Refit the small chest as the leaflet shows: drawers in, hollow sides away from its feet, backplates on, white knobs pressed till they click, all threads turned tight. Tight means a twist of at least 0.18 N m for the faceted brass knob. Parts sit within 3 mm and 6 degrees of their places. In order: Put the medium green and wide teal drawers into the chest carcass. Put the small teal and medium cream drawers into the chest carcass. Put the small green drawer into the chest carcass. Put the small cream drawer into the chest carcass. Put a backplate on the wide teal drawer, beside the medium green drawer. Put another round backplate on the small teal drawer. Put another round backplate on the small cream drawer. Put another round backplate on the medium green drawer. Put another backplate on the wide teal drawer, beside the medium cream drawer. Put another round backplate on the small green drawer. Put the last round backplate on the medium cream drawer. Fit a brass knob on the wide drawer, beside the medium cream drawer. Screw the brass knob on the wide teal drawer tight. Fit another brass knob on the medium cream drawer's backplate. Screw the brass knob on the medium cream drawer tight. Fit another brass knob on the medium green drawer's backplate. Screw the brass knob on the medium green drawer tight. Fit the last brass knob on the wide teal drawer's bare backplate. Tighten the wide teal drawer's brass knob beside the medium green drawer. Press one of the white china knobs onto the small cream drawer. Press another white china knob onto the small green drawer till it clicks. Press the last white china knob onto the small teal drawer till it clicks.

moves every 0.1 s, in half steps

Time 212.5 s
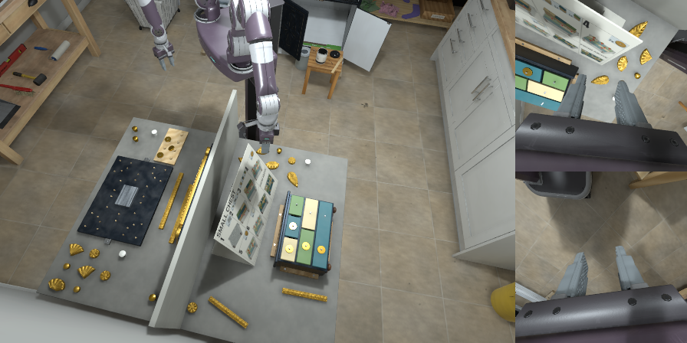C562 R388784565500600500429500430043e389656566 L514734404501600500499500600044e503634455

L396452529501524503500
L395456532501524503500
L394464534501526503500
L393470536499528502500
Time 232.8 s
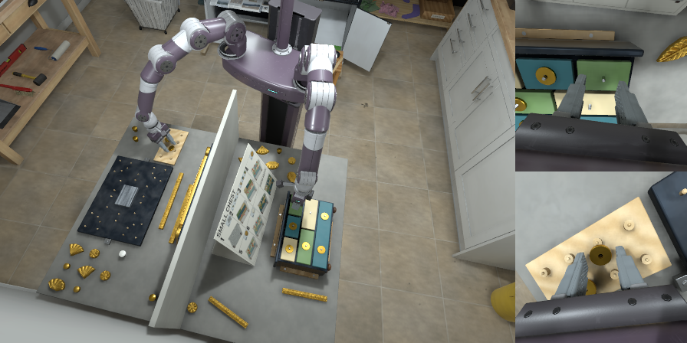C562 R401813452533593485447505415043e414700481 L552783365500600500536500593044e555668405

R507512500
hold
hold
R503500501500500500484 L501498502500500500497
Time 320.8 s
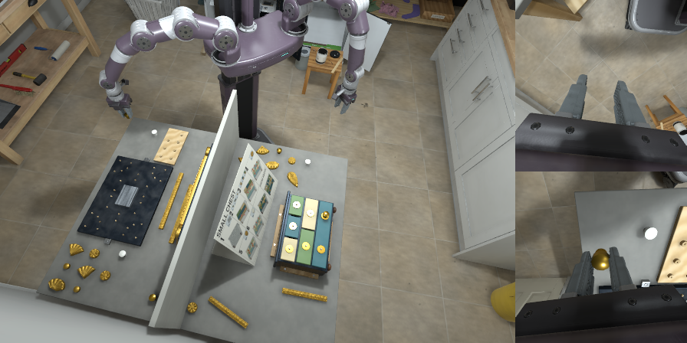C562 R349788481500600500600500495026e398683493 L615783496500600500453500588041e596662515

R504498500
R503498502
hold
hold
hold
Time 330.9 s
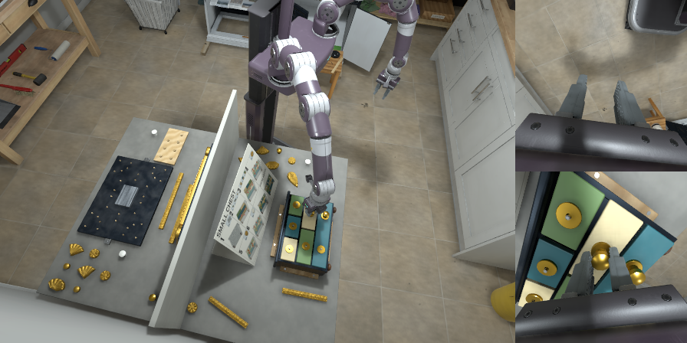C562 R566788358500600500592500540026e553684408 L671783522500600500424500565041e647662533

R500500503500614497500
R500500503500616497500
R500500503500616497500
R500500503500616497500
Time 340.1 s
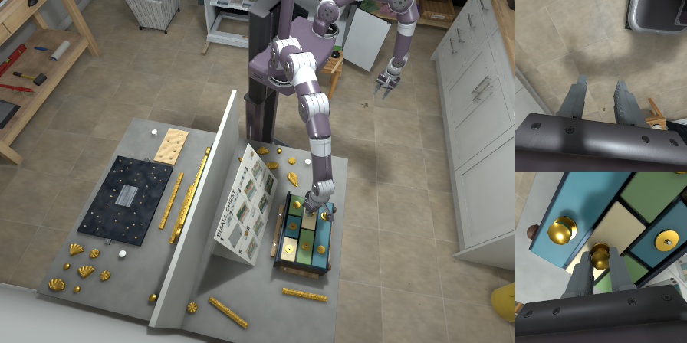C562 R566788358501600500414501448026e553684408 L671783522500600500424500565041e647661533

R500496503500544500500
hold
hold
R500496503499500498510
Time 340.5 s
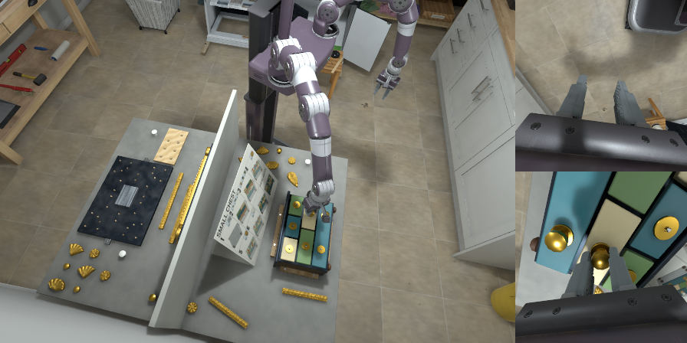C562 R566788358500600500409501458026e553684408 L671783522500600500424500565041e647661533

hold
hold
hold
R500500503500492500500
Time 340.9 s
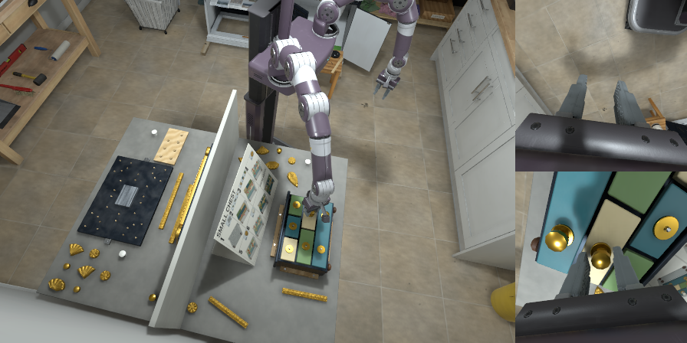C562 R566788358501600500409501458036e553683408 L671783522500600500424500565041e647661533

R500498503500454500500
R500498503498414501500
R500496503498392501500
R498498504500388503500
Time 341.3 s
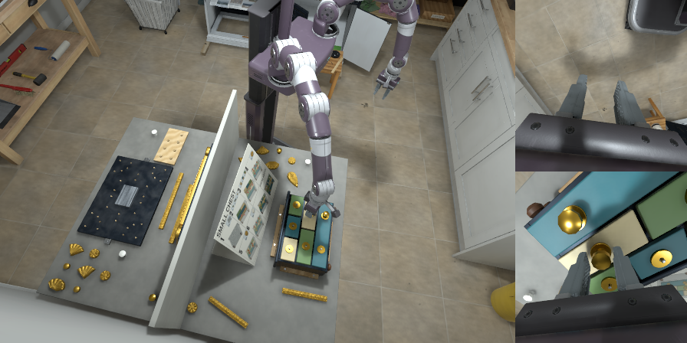C562 R566788358501600500450500413036e553683408 L671783522500600500424500565041e647661533

R500498503501388502500
R500498503500390500500
R500496503500390500500
R500496503500390500500
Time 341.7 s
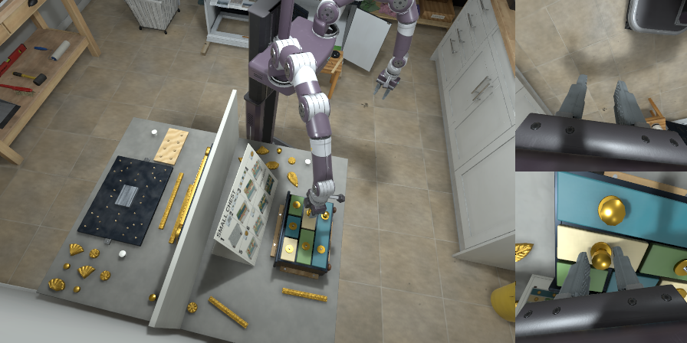C562 R566788358500600501528501404036e553684408 L671783522500600500424500565041e647661533

R500496503500388500500
R500498503498388501500
R498498501498388501500
R500498503500390500500
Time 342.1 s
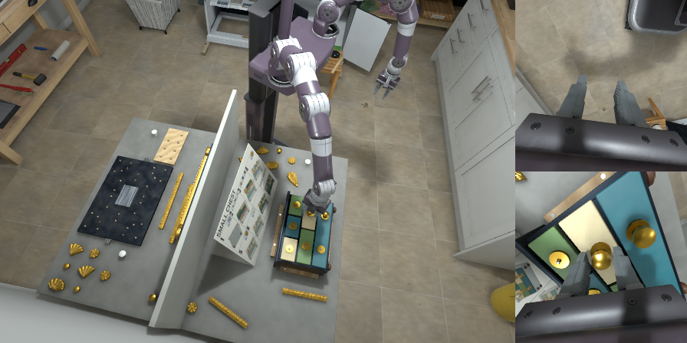C562 R566788358499600500589501454036e553684408 L671783522500600500424500565041e647661533

R498496504500388500500
R500496503498388501500
R500498503500388503500
R500498503501390502500
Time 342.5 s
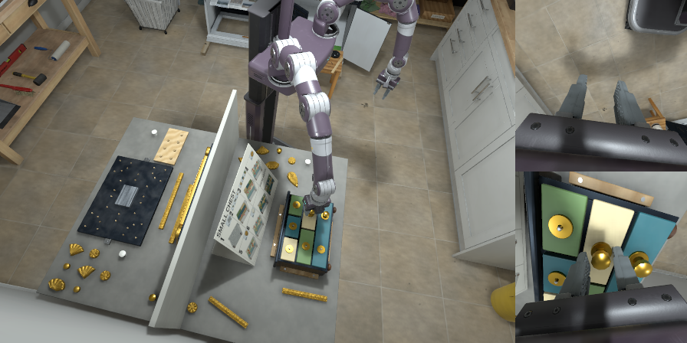C562 R566788358499600500595501532036e553683408 L671783522500600500424500565041e647661533

R500498503500390500500
R498498501498388501500
R498498504498388501500
R500496503500388500500
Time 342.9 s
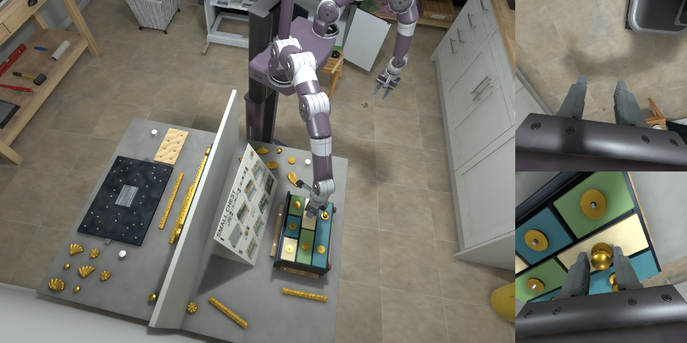C562 R566788358500600500542500591036e553683408 L671783522500600500424500565041e647661533

R500496503500390500500
R500498503498390501500
R500498503498388501500
R500498503498388501500
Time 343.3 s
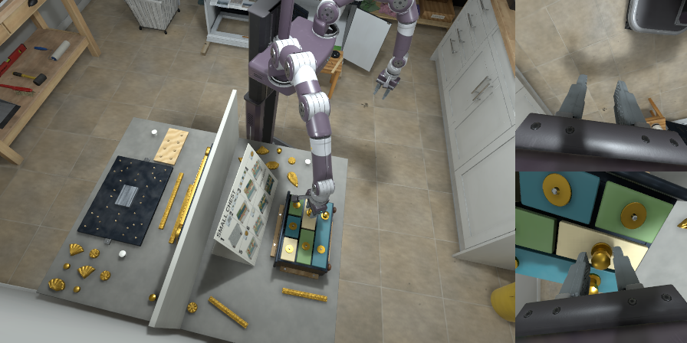C562 R566788358500600500464501593036e553683408 L671783522500600500424500565041e647661533

R500498503498388501500
R500496503498388501500
R500496503498388501500
R500498503500396500500
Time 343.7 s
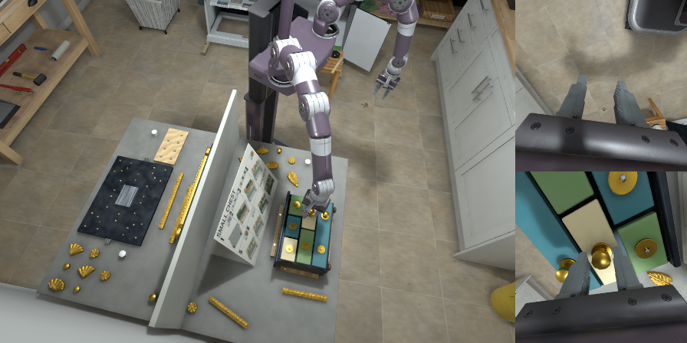C562 R566788358501600499408501538036e553683408 L671783522500600500424500565041e647661533

R500498503500434500500
R500498503500474500500
hold
hold
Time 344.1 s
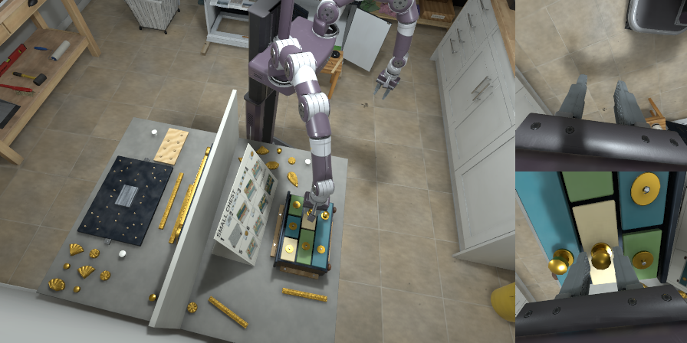C562 R566788358501600500402501519036e553683408 L671783522500600500424500565041e647661533

R500496503498502501464
hold
R500498503500500500500
hold
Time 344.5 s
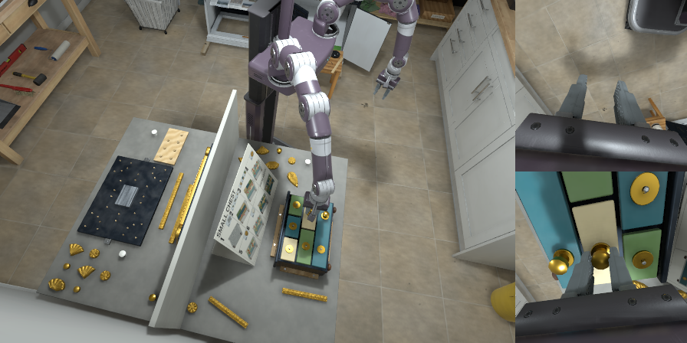C562 R566788358501600500402501519026e553683408 L671783522500600500424500565041e647661533

R500498503500502500500
R500498503500516500500
R500500503500536500500
R500500503500566500500
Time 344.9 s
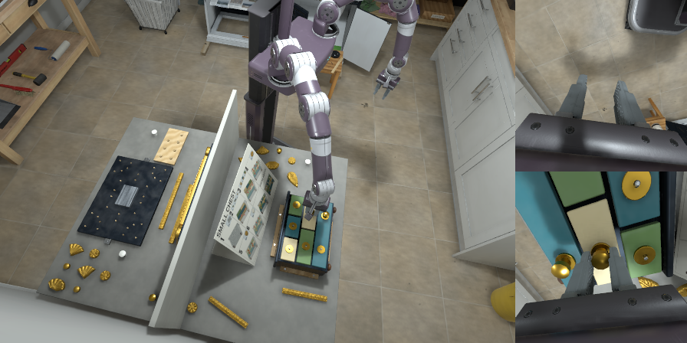C562 R566788358501600500407501537026e553683408 L671783522500600500424500565041e647662533

R500500503500592500500
R500500503500606500500
R500500503500610497500
R498498504500610497500
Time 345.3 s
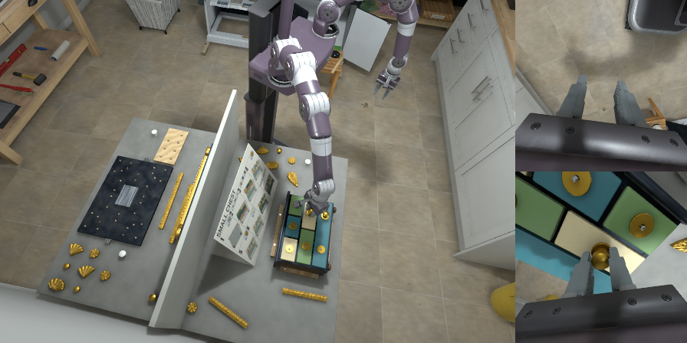C562 R566788358500600499457501590026e553683408 L671783522500600500424500565041e647662533

R498498504499610498500
R500498503500610500500
R500500503502608499500
R500498503499608498500
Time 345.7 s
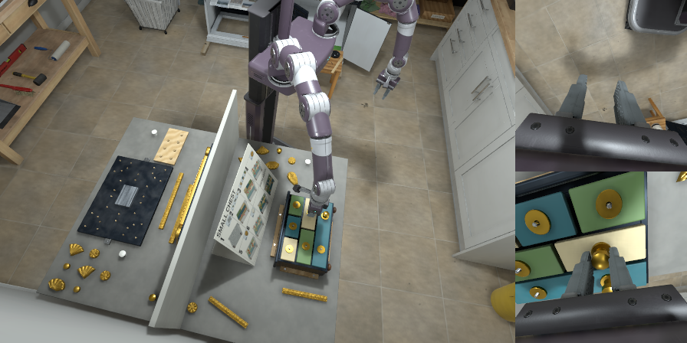C562 R566788358499600500534501594026e553683408 L671783522500600500424500565041e647661533

R500498503499610498500
R500498503500608497500
R500498503500608497500
R500498503500608500500
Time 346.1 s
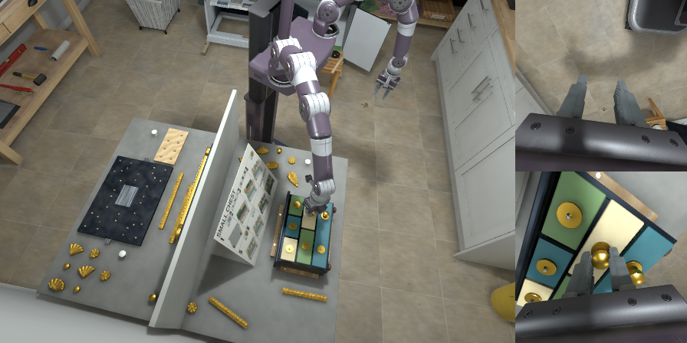C562 R566788358499600500591501542026e553683408 L671783522500600500424500565041e647662533

R500498503502610499500
R500498503500610497500
R500498503499610498500
R500498503499608498500
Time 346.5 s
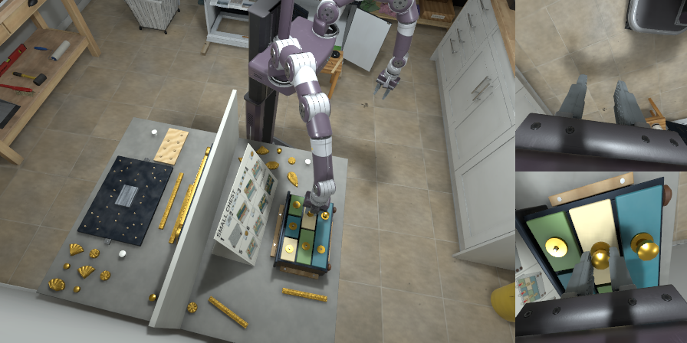C562 R566788358499600500594501465026e553684408 L671783522500600500424500565041e647661533

R500498503499608498500
R500498503499608498500
R500498503499610498500
R500498503499610498500
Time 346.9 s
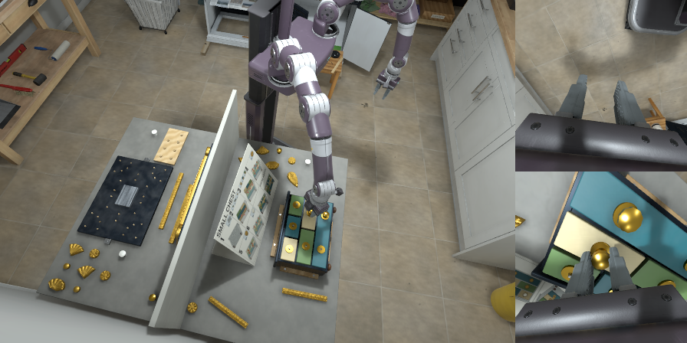C562 R566788358499600501541501409026e553684408 L671783522500600500424500565041e647661533

R500498503499608498500
R500498503499608498500
R500498503499608498500
R500498503499608498500
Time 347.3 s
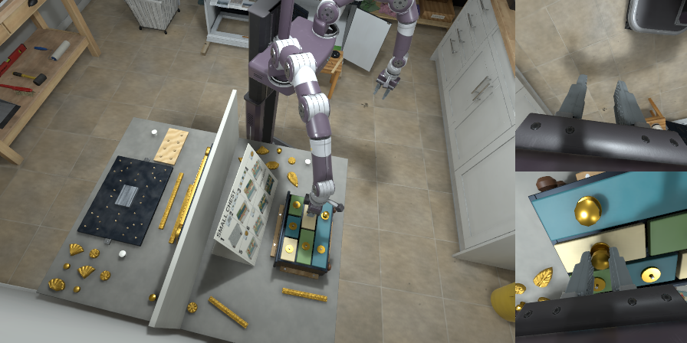C562 R566788358500600501464501407026e553684408 L671783522500600500424500565041e647661533

R501498502499608498500
R501498502499610498500
R500498503499602498500
R500498503500566500500
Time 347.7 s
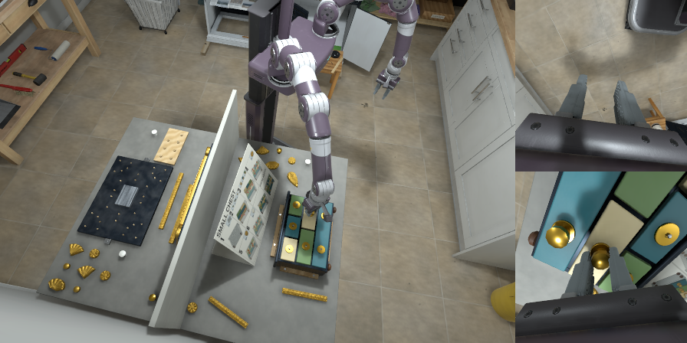C562 R566788358501600500411501455026e553684408 L671783522500600500424500565041e647662533

hold
hold
hold
R500498503500500500510
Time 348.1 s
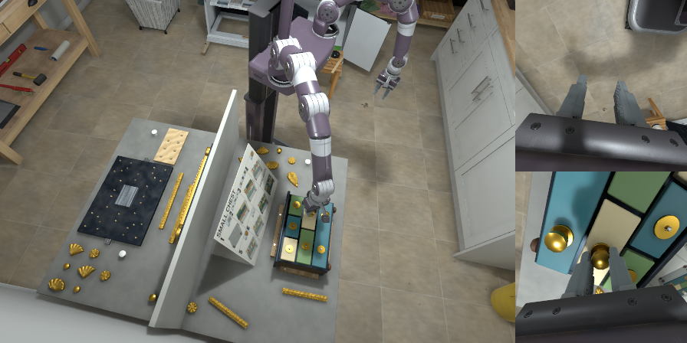C562 R566788358501600500409501459026e553684408 L671783522500600500424500565041e647662533

hold
hold
hold
R500496503500476500500
R500496503500434500500
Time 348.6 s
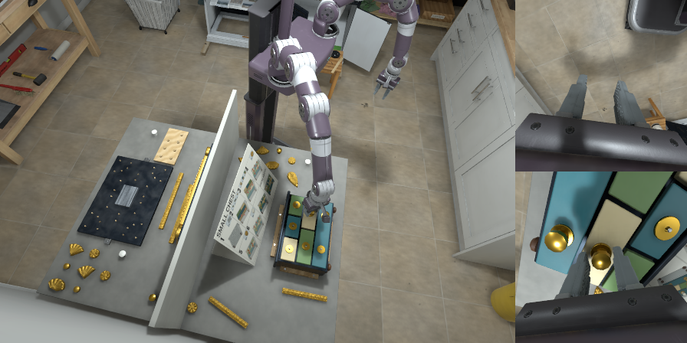C562 R566789358500600500411501454036e553684408 L671783522500600500424500565041e647661533

R500496503500404500500
R500498503498394501500
R498498501498392501500
R500498503500392500500
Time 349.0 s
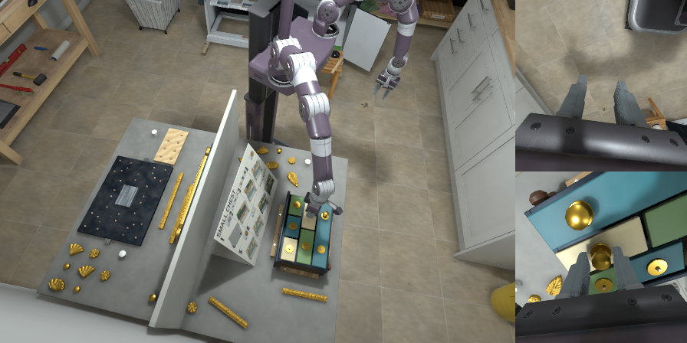C562 R566789358500600500465500406036e553684408 L671783522500600500424500565041e647661533

R498496504500392500500
R498496504500392500500
R500498503500392500500
R500498503500392500500
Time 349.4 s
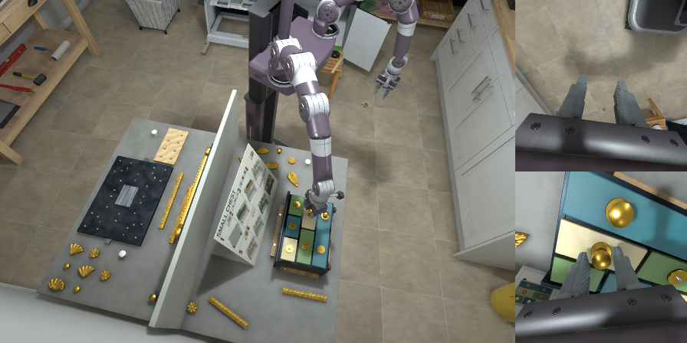C562 R566788358500600501542501409036e553684408 L671783522500600500424500565041e647661533

R500498503498392501500
R498498501498392501500
R500498503498392501500
R500496503501392502500
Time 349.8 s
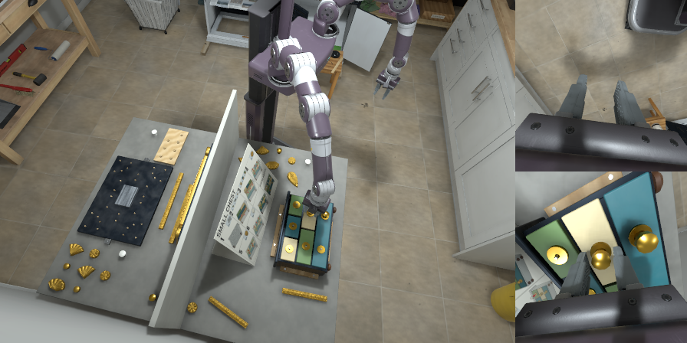C562 R566789358500600500594500465036e553684408 L671783522500600500424500565041e647661533

R500496503501392502500
R500498503500392500500
R500498503498416501500
R500496503498456501500
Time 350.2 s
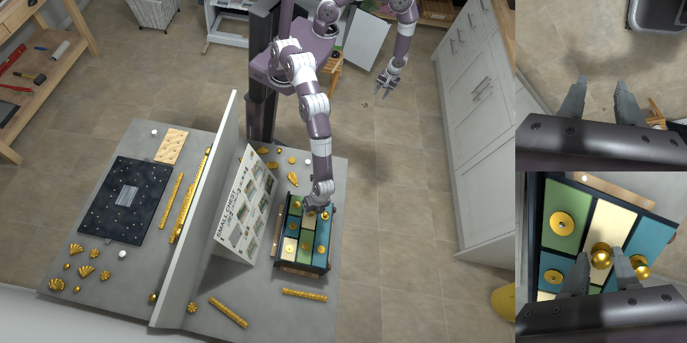C562 R566789358500600500595500531036e553684408 L671783522500600500424500565041e647661533

hold
hold
hold
hold
R497498502
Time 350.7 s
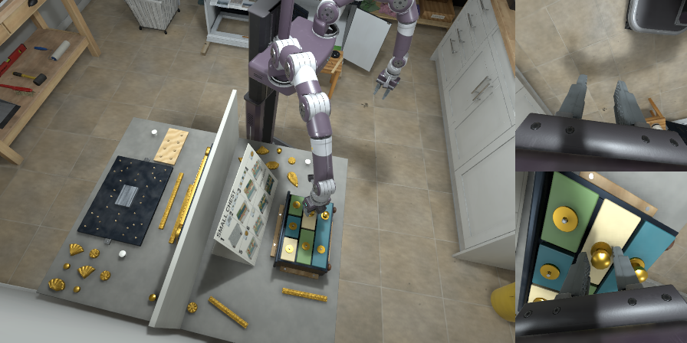C562 R566788358499600500591501541036e553683408 L671783522500600500424500565041e647661533

hold
hold
hold
R500498503500500500464
hold
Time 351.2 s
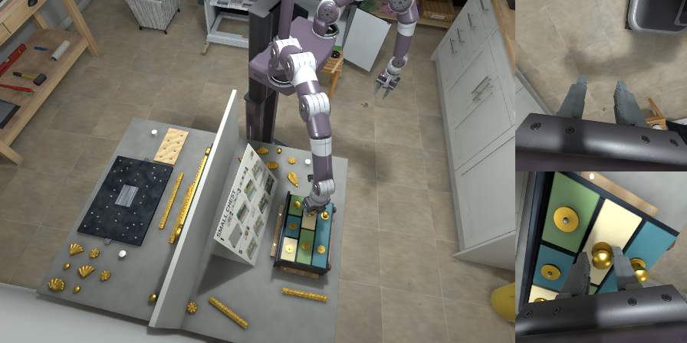C562 R566788358499600500591501541026e553684408 L671783522500600500424500565041e647661533

hold
hold
R500498503500508500500
R500498503500524500500
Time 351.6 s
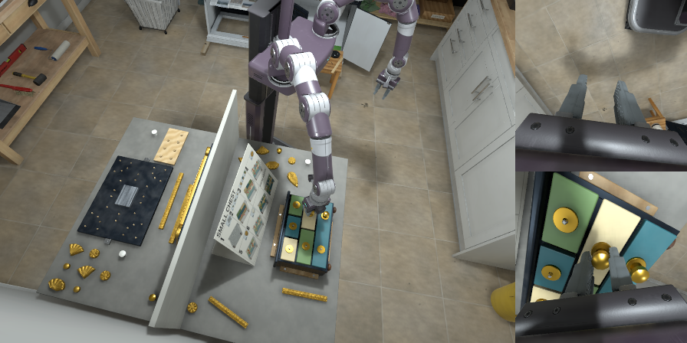C562 R566788358499600500592501539026e553684408 L671783522500600500424500565041e647661533

R500498503500550500500
R500498503499576498500
R500498503500592497500
R500498503500600497500
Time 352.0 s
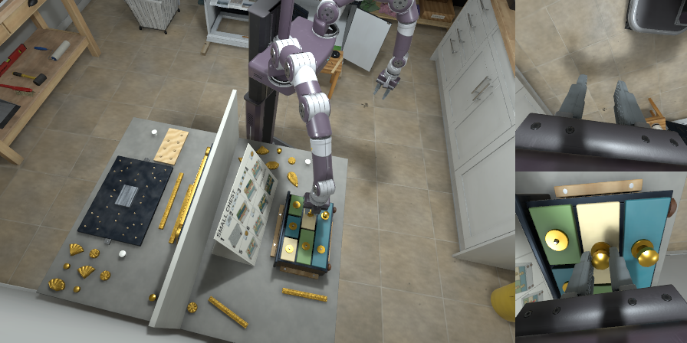C562 R566788358499600500598501482026e553684408 L671783522500600500424500565041e647662533

R500498503502600499500
R500498503500600500500
R500498503499600498500
R500498503499600498500
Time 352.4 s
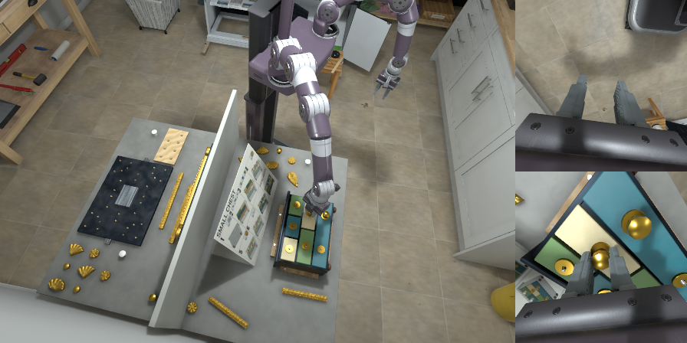C562 R566788358500600501561501421026e553684408 L671783522500600500424500565041e647661533

R500498503499600498500
R500498503499600498500
R500498503499600498500
R500498503500602500500
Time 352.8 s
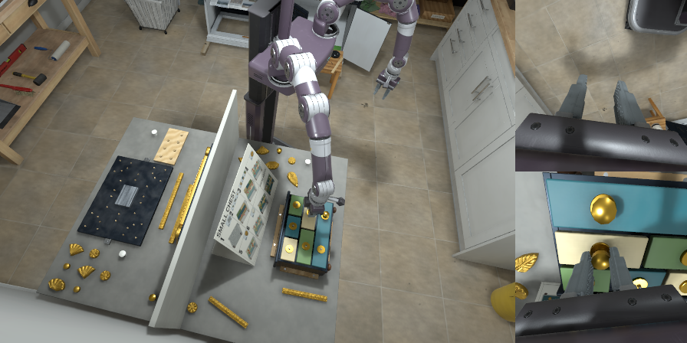C562 R566789358500600501494501400026e553684408 L671783522500600500424500565041e647661533

R500498503500580500500
R500498503500542500500
hold
hold
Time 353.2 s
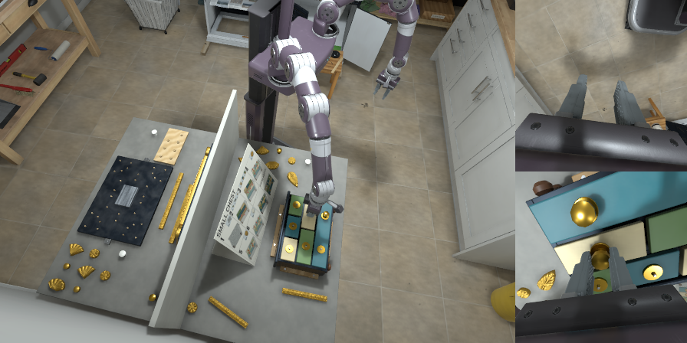C562 R566789358500600501467501405026e553684408 L671783522500600500424500565041e647661533

R500498503500500500516
hold
hold
hold
R500492503
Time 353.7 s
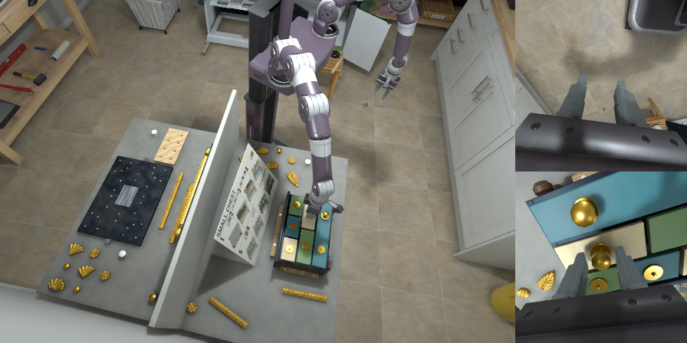C562 R566789358500600501467501405042e553684408 L671783522500600500424500565041e647661533

R504472502500494500500 L501498504
R512448506499484498500 L502496506
R534434520497460500500
R557438535498438501500
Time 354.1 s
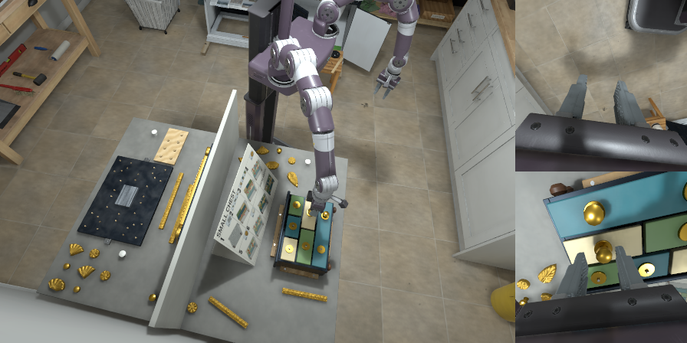C562 R569780359501600500481500402042e554676410 L672783522500600500424500565041e647661533

R577466553501422502500
R588498565500414500500
R589522569502416499500
R586534569502420499500
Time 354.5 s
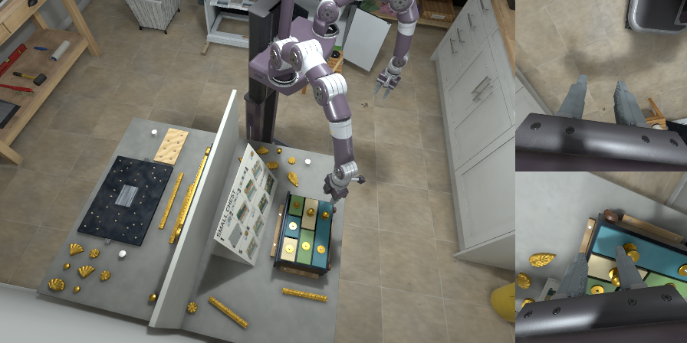C562 R586778371500600500538500407042e565671416 L672783522500600500424500565041e647661533

R585542567500424500500
R583546568500430500500
R582548567500434500500
R581552565500438497500
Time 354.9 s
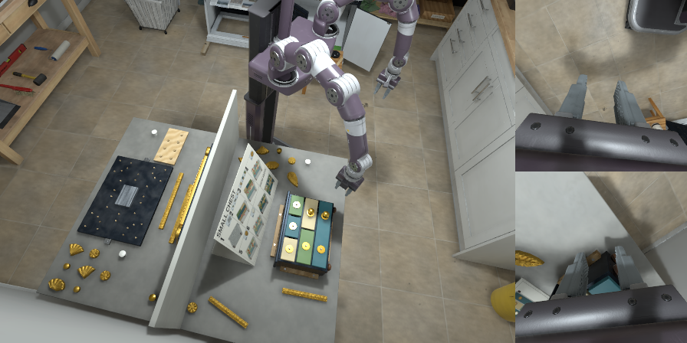C562 R604788385499600500579501439042e577677422 L672783522500600500424500565041e647661533

R581554562500446497500
R582554560499454498500
R574550553499466498500
R563544543500478497500
